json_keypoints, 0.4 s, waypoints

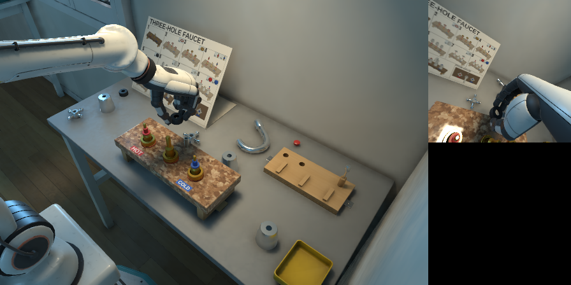R 543 26 201, 0 1 -100, 96 -27 0, 28, tips 21 40 177, 34 89 178, 9 89 178, -14 60 80, -31 60 72. Base. Camera 86 -519 777, 54 47 -70, 66 -76 -1
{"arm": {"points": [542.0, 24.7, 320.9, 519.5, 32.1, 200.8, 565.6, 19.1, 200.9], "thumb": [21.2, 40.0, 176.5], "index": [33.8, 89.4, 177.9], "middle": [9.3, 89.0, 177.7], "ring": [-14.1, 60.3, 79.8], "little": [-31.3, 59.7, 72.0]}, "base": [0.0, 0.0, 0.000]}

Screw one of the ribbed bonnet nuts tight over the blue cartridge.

{"arm": {"points": [483.2, -96.0, 343.5, 466.5, -93.3, 223.6, 499.3, -97.3, 223.4], "thumb": [22.2, 52.6, 173.6], "index": [32.7, 82.6, 176.0], "middle": [9.0, 83.2, 175.7], "ring": [-14.3, 60.6, 79.6], "little": [-30.7, 59.7, 71.8]}, "base": [-0.1, 0.1, 0.000]}
